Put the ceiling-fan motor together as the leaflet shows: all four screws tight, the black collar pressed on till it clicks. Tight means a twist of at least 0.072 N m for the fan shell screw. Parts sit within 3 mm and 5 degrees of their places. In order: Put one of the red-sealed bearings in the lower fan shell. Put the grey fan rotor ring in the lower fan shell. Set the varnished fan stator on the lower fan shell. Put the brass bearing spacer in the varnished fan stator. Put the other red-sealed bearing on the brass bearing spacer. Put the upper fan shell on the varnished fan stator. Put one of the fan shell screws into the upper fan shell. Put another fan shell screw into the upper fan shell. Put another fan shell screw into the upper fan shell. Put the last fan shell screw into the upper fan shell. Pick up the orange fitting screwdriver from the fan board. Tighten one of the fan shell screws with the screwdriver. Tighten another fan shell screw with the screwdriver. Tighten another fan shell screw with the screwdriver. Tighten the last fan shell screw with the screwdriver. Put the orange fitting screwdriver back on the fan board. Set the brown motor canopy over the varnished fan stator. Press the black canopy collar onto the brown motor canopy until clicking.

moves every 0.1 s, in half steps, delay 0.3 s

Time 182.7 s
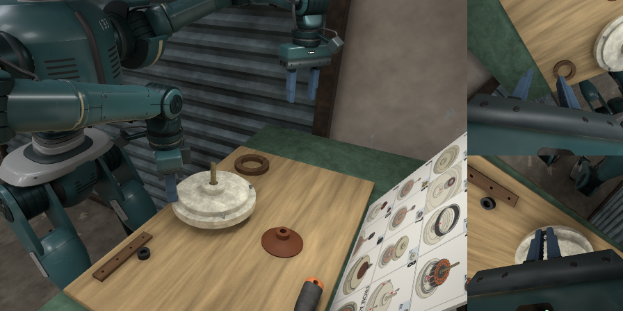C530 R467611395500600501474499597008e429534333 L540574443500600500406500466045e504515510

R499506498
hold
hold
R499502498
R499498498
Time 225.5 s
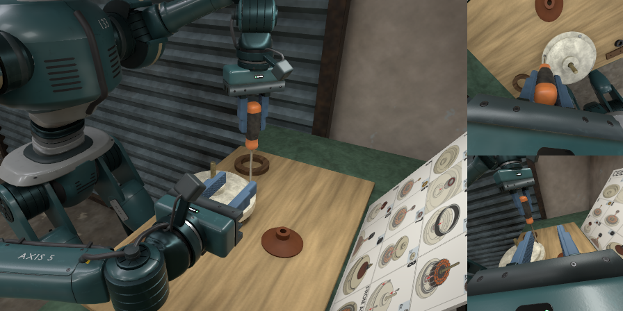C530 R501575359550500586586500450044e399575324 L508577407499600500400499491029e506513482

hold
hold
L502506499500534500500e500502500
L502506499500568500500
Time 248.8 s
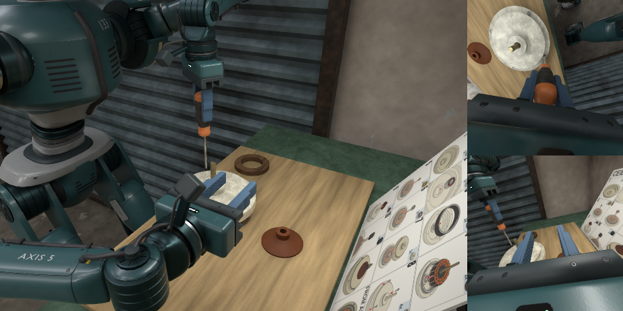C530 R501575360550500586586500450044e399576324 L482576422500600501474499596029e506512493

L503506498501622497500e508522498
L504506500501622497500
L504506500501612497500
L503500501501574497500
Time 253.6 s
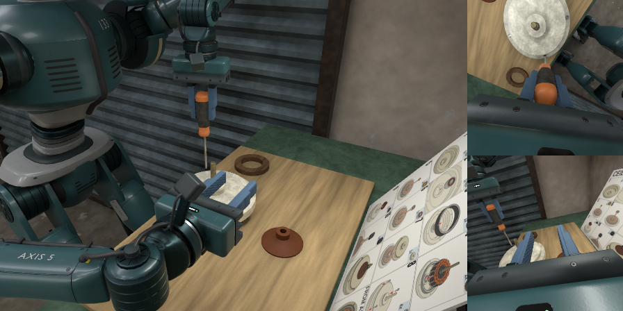C530 R501575359550500586586500450044e399575324 L482577422499600500415499552029e504506493

L503506498501622497500
L503506498501622497500e511524498
L503506498499622498500
L503506498500622500500
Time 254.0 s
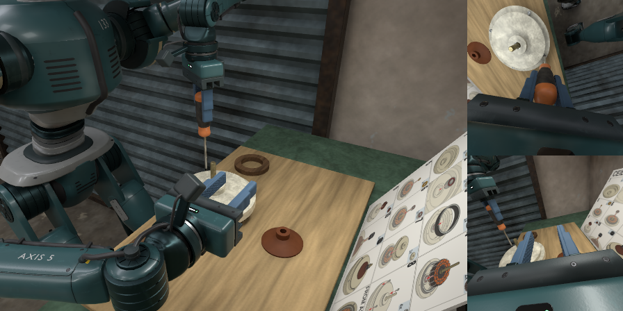C530 R501575360550500586586500450044e399576324 L482577422500600501484499599029e506512493

L503506498501622497500e508520498
L503506498501622497500
L502506499501614497500
L504506500499574498500
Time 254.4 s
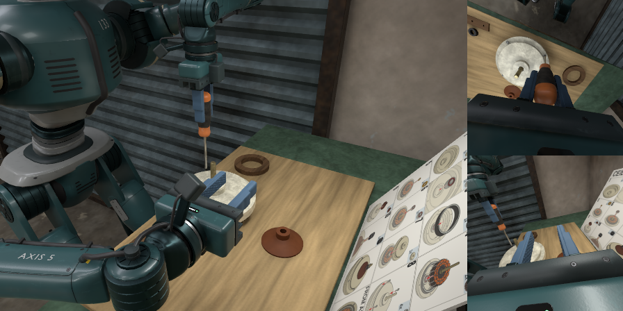C530 R501575360550500586586500450044e399575324 L482577422500600501556500583029e508516492

hold
L504506500499506498500
hold
hold
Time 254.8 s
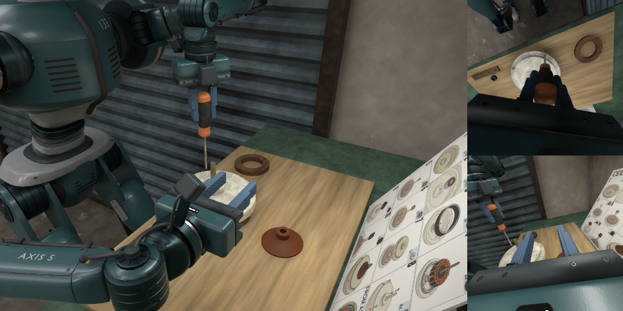C530 R501575360550500586586500450044e399575324 L482577422500600500591500541029e509519493

L503500501
L503492501499492498500
L503492501499452498500e492478502
L502494499499408498500
L500498500500386500500
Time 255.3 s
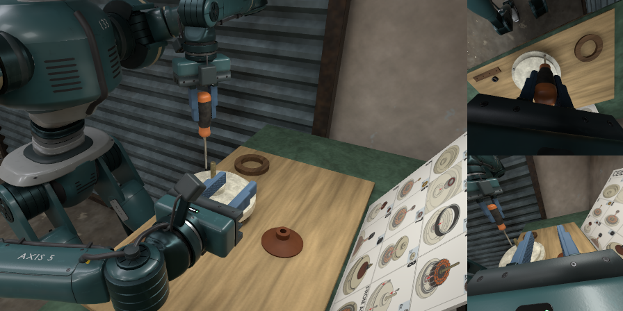C530 R501575359550500586586500450044e399576324 L482576422499600500590501543029e509519493

L500500500500380500500e493478500
L500500500498378501500
L498498501498380501500
L499498503498380501500e489474504
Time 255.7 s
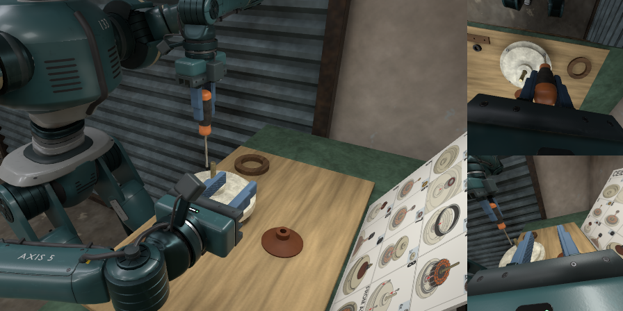C530 R501575359550500586586500450044e399576324 L483576422500600501538499593029e507514493

L500500500498380501500
L498500501500380500500
L498500501500380500500e487472501
L498500501497380499500
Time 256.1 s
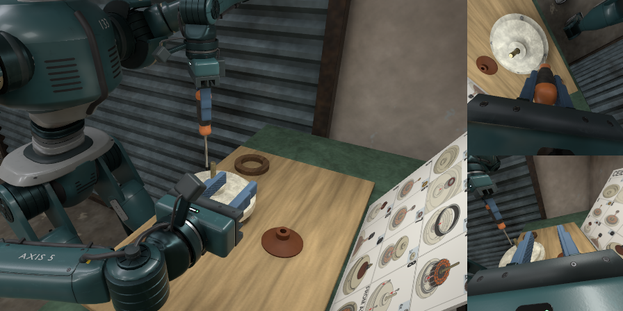C530 R501575359550500586586500450044e399575324 L483576422499600500453499589029e505509493

L498498501497382499500
L498498501498382501500e483472499
L499500498501380502500
L499500498500380500500e478466494
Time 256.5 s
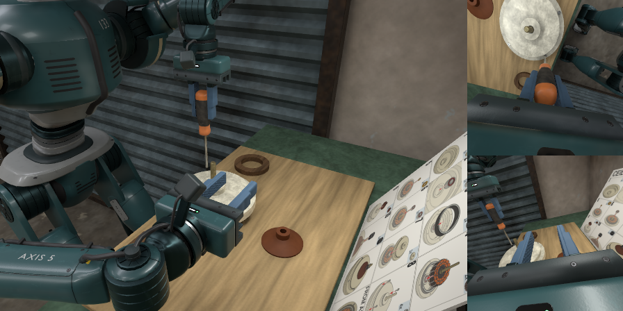C530 R501575359550500586586500450044e399575324 L482576422500600500403500523029e502504494

L497500499500378500500
L497500499498380501500e474464495
L499500498498380501500
L499498498500380500500
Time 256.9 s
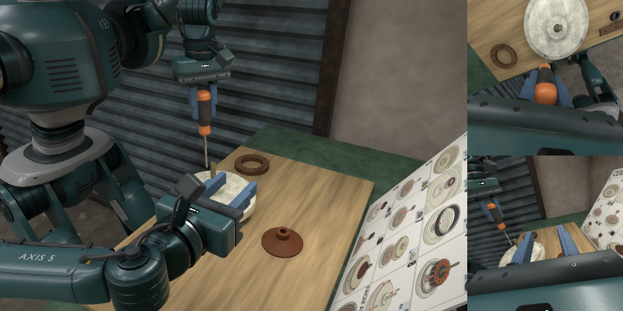C530 R501575359550500586586500450044e399576324 L482576422499600500427499432029e498498493

L497500499500380500500
L500500500500382500500e464460487
L500500500500388500500e478474490
L502498499500428500500
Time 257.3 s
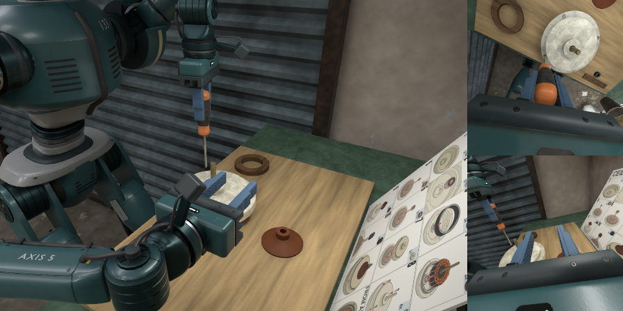C530 R501575359550500586586500450044e399576324 L482576422500600499494499400029e492490491

L500500500500472500500
hold
hold
L500506500
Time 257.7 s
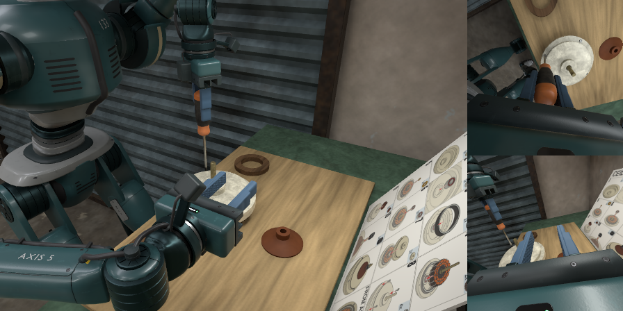C530 R501575359550500586586500450044e399575324 L482576422500600499546499411029e489487489

L500512500500508500500
L500510500500542500500
L500506500500582500500
L501506502500604500500
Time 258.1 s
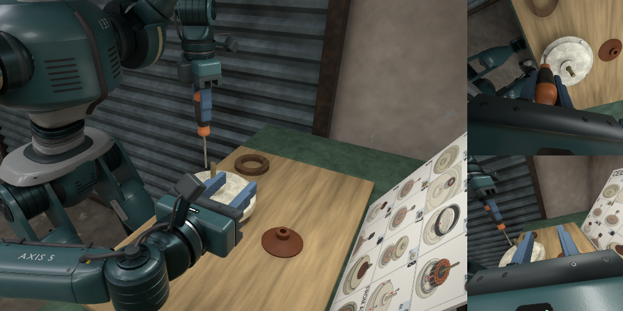C530 R501575359550500586586500450044e399575324 L482577422500600500544499410029e490487489

L501506502500608500500
L501506502500608500500
L503506501500608500500
L503506501500608500500
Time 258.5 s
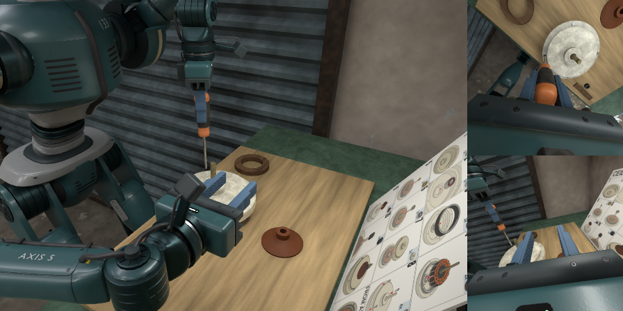C530 R501575360550500586586500450044e399575324 L482577422500600500480500402029e495493491

L503506501500610500500
L503506501500610500500e516528504
L503506501500608500500
L503506501500608500500
